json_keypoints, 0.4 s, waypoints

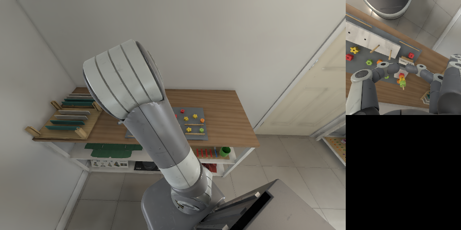R 537 3 201, 2 12 -99, 19 97 13, 13, tips 0 -21 157, 30 119 162, 0 15 159, -30 122 159. Base. Head -33 49. Camera 5 114 788, 55 -36 -75, -55 -84 0
{"arm": {"points": [534.0, -11.9, 319.9, 533.7, -12.8, 198.8, 539.9, 19.0, 202.9], "thumb": [0.0, -21.2, 157.0], "index": [30.3, 119.3, 161.7], "middle": [0.0, 14.7, 158.8], "ring": [-30.3, 121.6, 159.5]}, "base": [0.0, 0.0, 0.000], "head": [-0.578, 0.854]}

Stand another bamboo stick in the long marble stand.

{"arm": {"points": [532.8, 6.5, 323.5, 534.7, -0.7, 202.5, 526.0, 32.6, 205.3], "thumb": [0.0, -20.2, 158.0], "index": [30.3, 124.8, 156.6], "middle": [0.0, 17.7, 159.8], "ring": [-30.3, 124.6, 156.5]}, "head": [-0.577, 0.854]}
